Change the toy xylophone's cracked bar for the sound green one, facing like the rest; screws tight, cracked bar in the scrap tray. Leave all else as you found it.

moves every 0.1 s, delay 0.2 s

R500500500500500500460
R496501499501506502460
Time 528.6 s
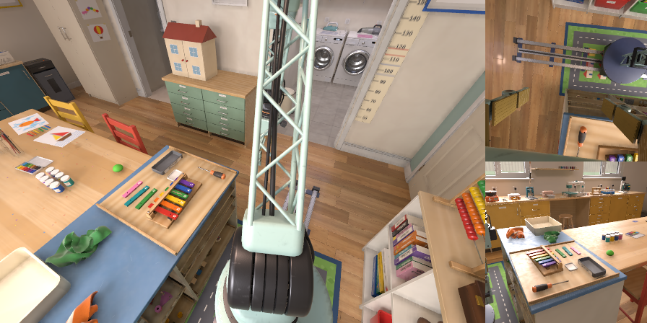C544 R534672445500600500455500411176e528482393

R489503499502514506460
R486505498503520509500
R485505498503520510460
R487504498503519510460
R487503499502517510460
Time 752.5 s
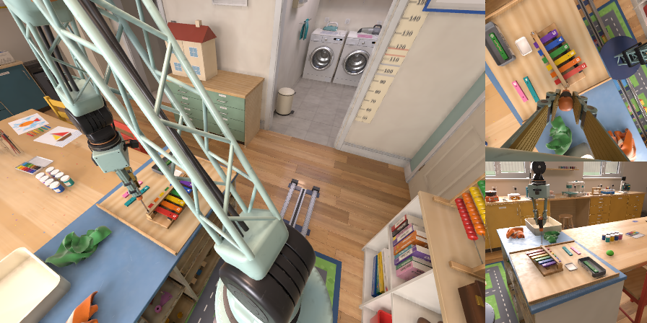C544 R392659377500600500551500414031e438471342

R499500500500463500500
R499499500500470500500
R500499500500478500500
R500500500500486500500
R500500500500492500500
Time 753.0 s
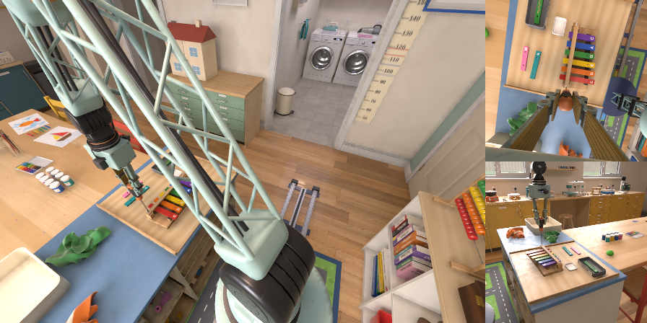C544 R392659377500600500595500468031e438471342

hold
hold
hold
R499501500
R499502501
R499505501
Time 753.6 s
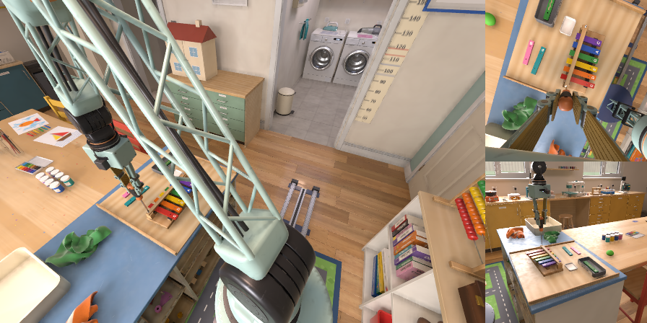C544 R392659377500600500597500475031e438471342

R500506500500502500500
R500504500500517501500
R501502500500533501500
R501502500500540501500
R501502499500541500500
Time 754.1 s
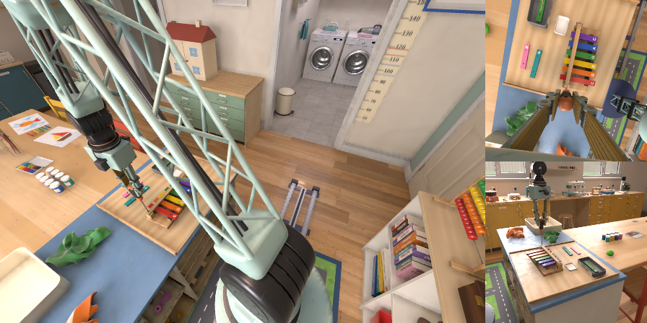C544 R392660377500600500588500452031e437472343

R501502499500541500500
R501502499500540500500
R501502499500540500500
R501502498500540500500
R500502498500540500500
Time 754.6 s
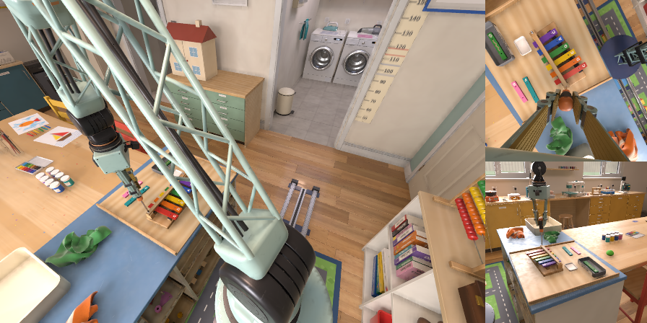C544 R392660377500600500536500407031e437472343

R500502499499539500500
R500502499499540500500
R500502499499539500500
R500502498500540500500
R499502498500539500500
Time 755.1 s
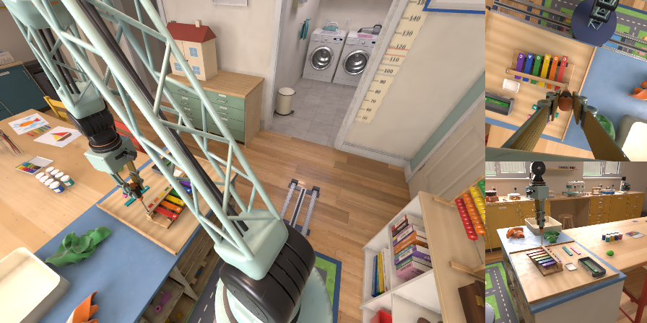C544 R393660376500600500456500410031e437472342

R499502499499539500500
R499502499499540501500
R499502499499540501500
R499502499500539501500
R499502500500539500500
